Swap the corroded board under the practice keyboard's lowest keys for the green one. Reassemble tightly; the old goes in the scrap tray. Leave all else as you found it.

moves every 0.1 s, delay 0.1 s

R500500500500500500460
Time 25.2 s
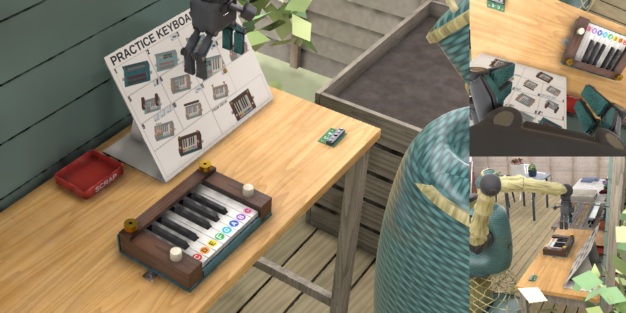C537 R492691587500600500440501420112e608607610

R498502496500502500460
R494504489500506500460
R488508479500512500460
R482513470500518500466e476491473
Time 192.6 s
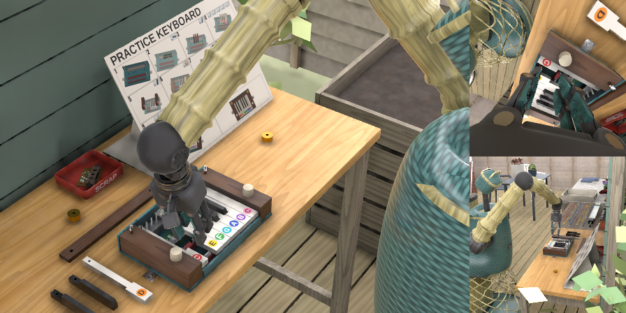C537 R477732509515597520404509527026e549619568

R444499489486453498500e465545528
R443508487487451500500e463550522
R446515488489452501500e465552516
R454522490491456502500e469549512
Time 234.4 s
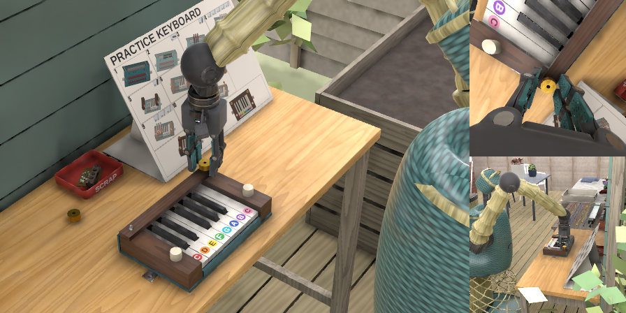C537 R487737566500600500405500532034e580609596

R500500499500485500500
R500500499500462500500e501517531
R500500500500447500500
R500500501500442501500e501529544
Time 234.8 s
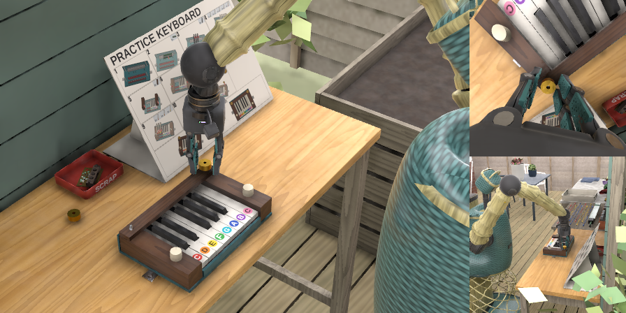C537 R487737566500600500401500485034e581615606

R500500499500442501500
R500500500500442500500e499531537
R500500500501442500500e498532534
R499500500500442500500
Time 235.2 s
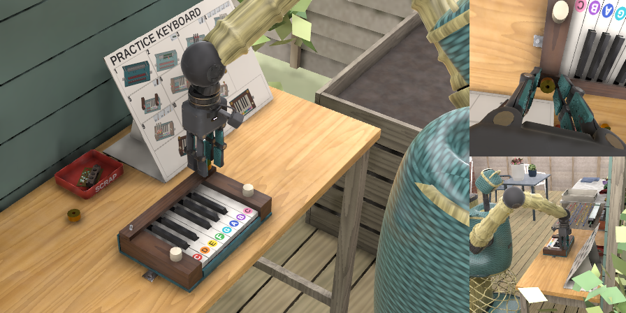C537 R487737565500600500439500421034e581625619

R500500500500443500500e498529526
R500500500500444500500
R500501500500444500500e497528521
R500500500500445501500e497528520
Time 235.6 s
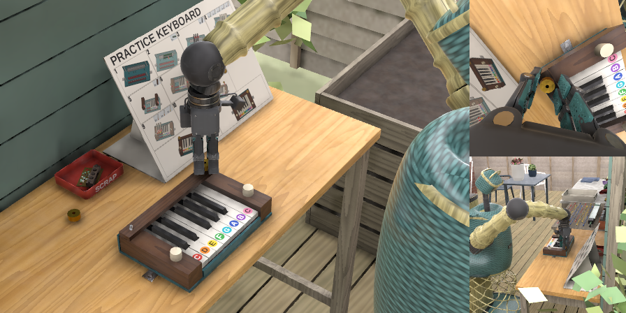C537 R487737566500600500519500402034e580637630

R500500500500445501500e497526518
R500500500501445500500e496524515
R500501499501445500500
R500501499500446500500e497522512
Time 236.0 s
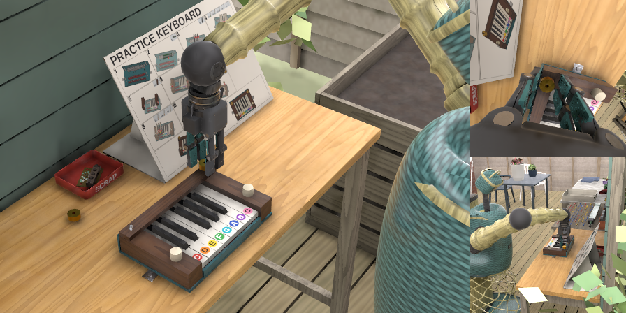C537 R487737565500600500585500448034e579648638

R500500500500447500500e497523512
R500500500500447500500
R499500500500447501500e498520510
R500500499500447501500e497521510
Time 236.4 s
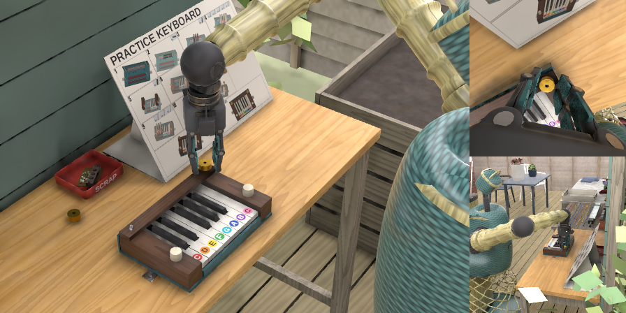C537 R487737566500600500597500525034e577657643

R500500500501447500500e496520508
R500500500501447500500
R500500500500447500500e497518506
R500500500500447500500e497519507
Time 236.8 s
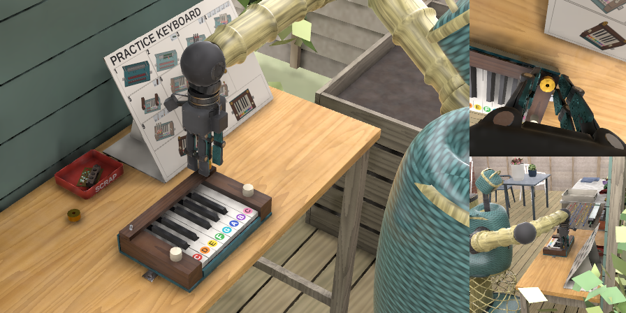C537 R487737565500600500551500586034e576666646

R500501500500447500500
R500500499501455500500e497514504
R500500499500475500500
R500500500500493500466
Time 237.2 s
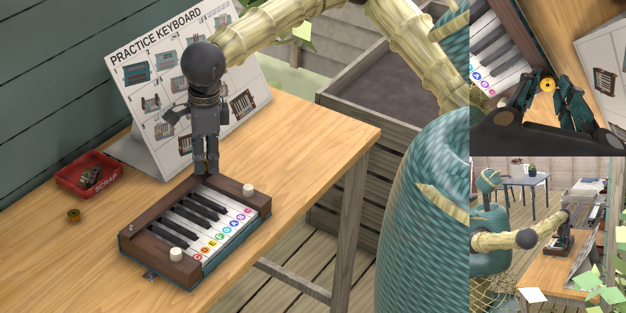C537 R487737565500600500484500599034e574673648

hold
hold
hold
R500500500500508500500
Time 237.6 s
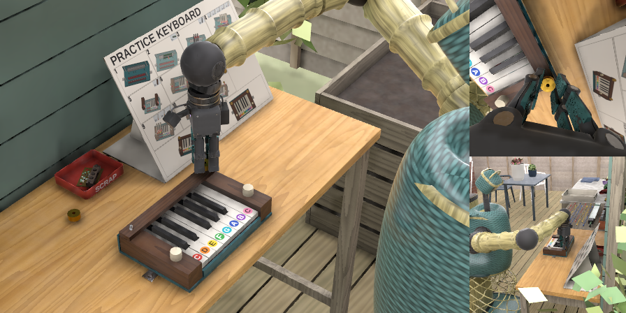C537 R487737565500600500482500598024e574674649

R500500500500529500500e502491498
R500500500500546500500
R500500500500553500500e504483495
R500500500499553500500
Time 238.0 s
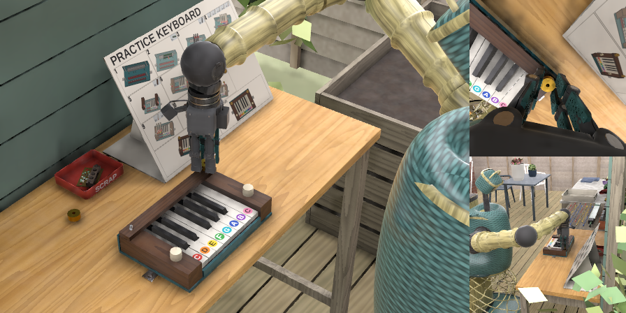C537 R487737565500600500529500596023e575670647

R500500500499553500500e503483494
R500500500500554500500e503483494
R500500500500553500500
R501500500499553499500e504481492
